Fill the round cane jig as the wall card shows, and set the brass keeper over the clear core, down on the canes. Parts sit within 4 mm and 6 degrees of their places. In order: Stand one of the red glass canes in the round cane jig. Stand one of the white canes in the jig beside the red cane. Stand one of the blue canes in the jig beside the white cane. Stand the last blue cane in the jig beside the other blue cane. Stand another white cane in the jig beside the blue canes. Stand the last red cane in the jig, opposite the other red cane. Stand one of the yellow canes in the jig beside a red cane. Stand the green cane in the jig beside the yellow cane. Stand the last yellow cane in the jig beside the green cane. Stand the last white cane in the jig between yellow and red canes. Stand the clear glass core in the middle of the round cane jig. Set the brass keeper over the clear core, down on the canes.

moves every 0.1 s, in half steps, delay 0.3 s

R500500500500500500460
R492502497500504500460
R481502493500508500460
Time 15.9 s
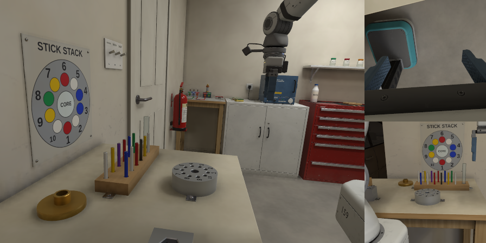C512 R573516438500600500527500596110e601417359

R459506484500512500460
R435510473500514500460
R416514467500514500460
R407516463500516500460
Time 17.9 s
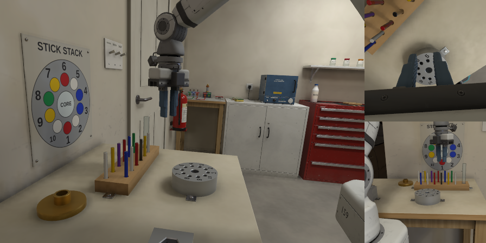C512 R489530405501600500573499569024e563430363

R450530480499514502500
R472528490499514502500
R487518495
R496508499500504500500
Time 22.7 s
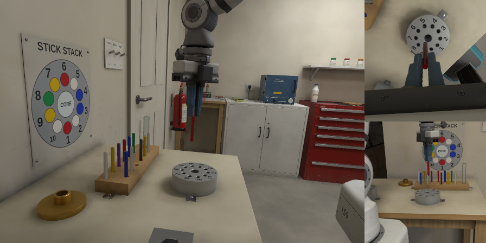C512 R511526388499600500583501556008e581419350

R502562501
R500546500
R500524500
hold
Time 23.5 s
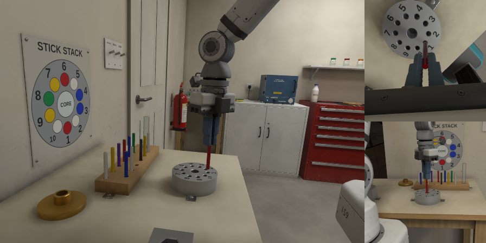C512 R519543386500600500583500556008e578420352

R501514496
R501522498
R498524499
R500526500
R500528500
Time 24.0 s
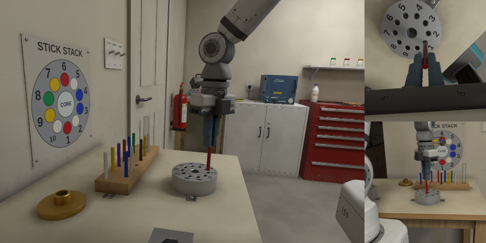C512 R520544386500600500583500556008e578420353

R500528500
R500526500
R500518500
R500510500
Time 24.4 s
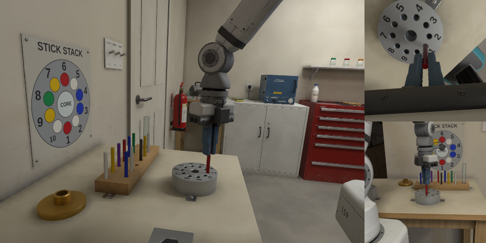C512 R519550386500600500583500556008e574422355

R500504500
hold
hold
R500502500498500499516
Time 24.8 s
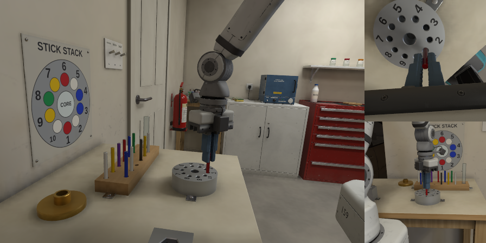C512 R519554386500600500583500556008e571424356

hold
hold
hold
hold
hold
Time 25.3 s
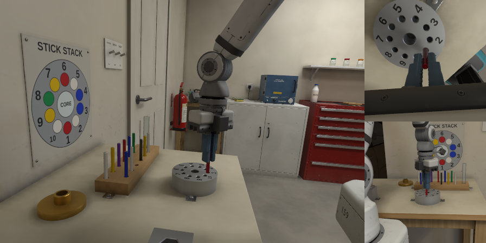C512 R519554386500600499583500556008e571424356

R500492500
R500478500
R498462499
R494448500
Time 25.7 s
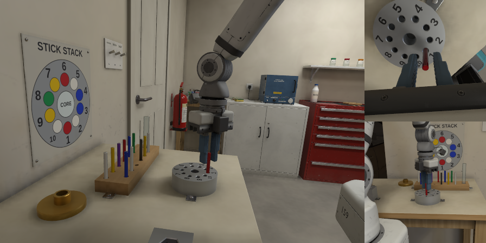C512 R519554386500600499583500556024e571424357

R474448502
R448460503
R422476505
R404488507
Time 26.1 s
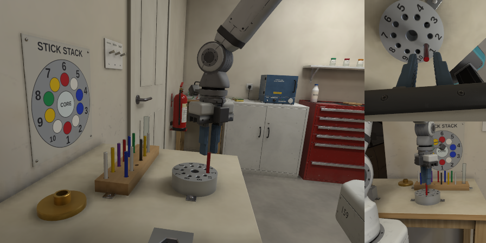C512 R519547386500600499583501556024e575422354

R398496507
R398500507
R399500505501500503500
R399502505
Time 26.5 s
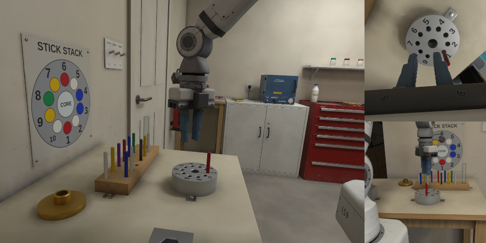C512 R504541387500600499583500556024e569424355

R405508505
R418520505
R442532503
R470544502
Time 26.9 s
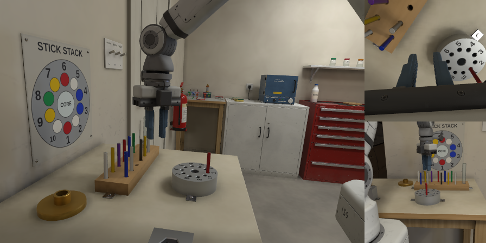C512 R482541388500600499583500556024e555433357

R489546500
R497542501
R500528500
hold
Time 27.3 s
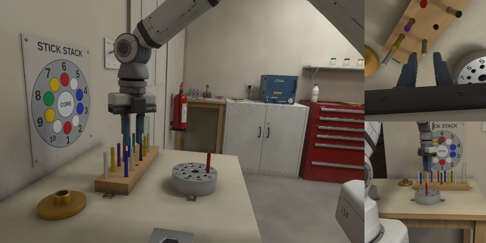C512 R469547389500600499583500556024e545442360

hold
hold
hold
R500500500500500500476
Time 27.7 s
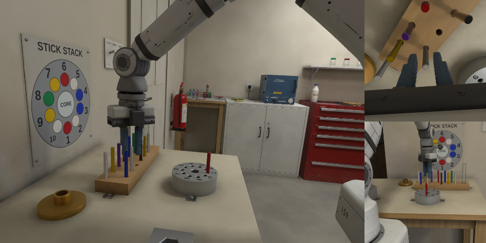C512 R469554389500600499583501556024e542445361

hold
hold
hold
hold
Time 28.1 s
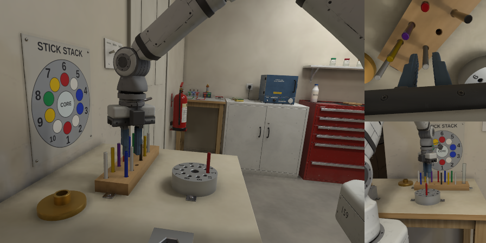C512 R469554389499600499583501556016e542445361

hold
R500496500
R500482500
R502462501
R503434499
R503414499
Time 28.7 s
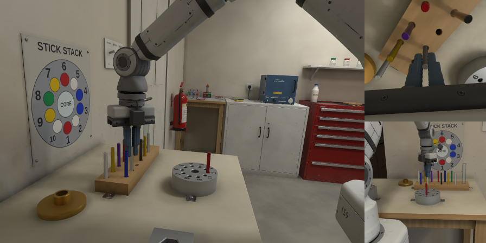C512 R469554389500600499583501556008e542445361

R506408500
R516416501
R537436502
R556454503
